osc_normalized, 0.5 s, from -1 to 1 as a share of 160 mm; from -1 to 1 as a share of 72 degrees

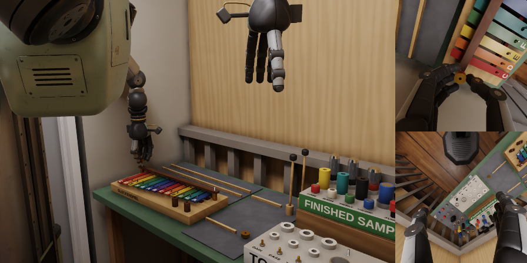R 410 -32 466, 0 0 -100, 0 100 0, 126, tips 0 -75 145, 23 74 147, 0 74 147, -23 74 147. L 70 664 100, 0 0 -100, -43 -90 -1, 19, tips 0 17 145, 23 -10 145, 0 -19 147, -23 -10 145. Base. Camera 251 -706 531, 3 97 -24, 100 -4 -3

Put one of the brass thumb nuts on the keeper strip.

[0.000, 0.000, 0.000, 0.000, 0.000, 0.000, -1.00, 0.000, 0.000, 0.000, 0.000, 0.000, 0.000, 0.000, 0.000, 0.000, 0.000, 0.000, 0.000, 0.004, 0.002, -0.044, 0.000, 0.000, 0.000, 0.93, 0.000, 0.000, 0.000, 0.000, 0.000, 0.000, 0.000, 0.000, 0.000, 0.000, 0.000, 0.000, 0.000, 0.000, 0.000]
